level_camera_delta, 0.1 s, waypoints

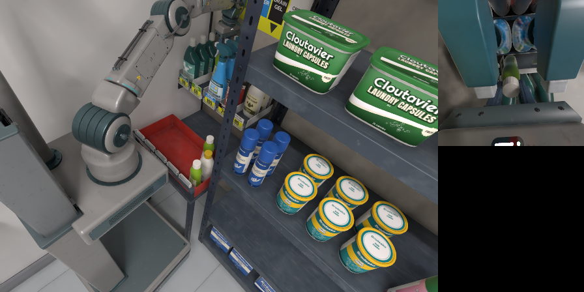R 89 505 1047, -7 99 7, -70 0 -71, 34. Base. Camera 1000, 11 75 66, 99 -14 0

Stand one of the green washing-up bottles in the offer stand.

R500501499500500500510 B500500500
